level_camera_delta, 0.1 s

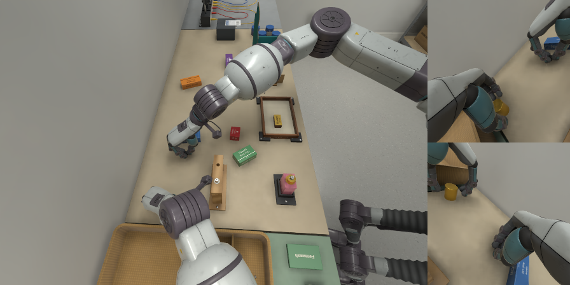R -137 675 412, 0 100 1, -98 0 -19, 2, tips 22 45 152, 34 64 154, 8 70 154. L -173 657 187, 0 100 0, 90 0 -44, 52, tips 22 -22 153, 34 -94 154, 9 -94 154. Base. Camera 696, -3 83 56, 100 4 0

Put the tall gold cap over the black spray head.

R500485500500500500498t501510497i499495498m500493497 Lt500500500i500501500m500500500 B500500500
